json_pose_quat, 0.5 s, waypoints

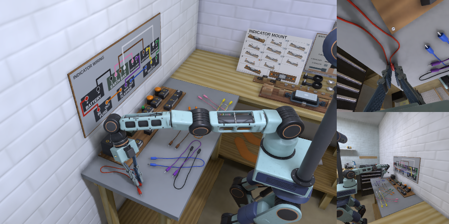R 559 345 26, -42 17 -89, -36 -93 -1, 11. Base. Camera 147 967 1009, 31 -71 -63, -92 -40 0
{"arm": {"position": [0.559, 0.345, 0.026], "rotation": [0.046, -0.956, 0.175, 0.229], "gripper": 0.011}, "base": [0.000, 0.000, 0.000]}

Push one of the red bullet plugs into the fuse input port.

{"arm": {"position": [0.562, 0.343, 0.038], "rotation": [0.037, -0.959, 0.182, 0.213], "gripper": 0.000}}
